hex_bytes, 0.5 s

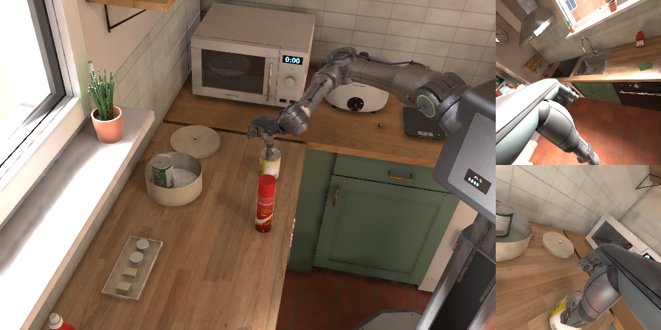R 87 1051 1336, -10 99 14, -51 -17 84, 96, tips 18 -2 148, 25 112 149, 5 113 149, -15 113 145, -33 114 127. L 621 605 354, 0 100 0, 83 0 56, 114, tips 18 13 147, 25 -124 148, 5 -124 149, -15 -125 145, -33 -123 122. Camera 1203, 3 65 76, 100 -4 0

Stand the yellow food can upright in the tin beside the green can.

70F7A88038097EB8A02708008008008008008008008008008008008008008008007FE7FE802800800800000800800800800800800800800800800800800800800800
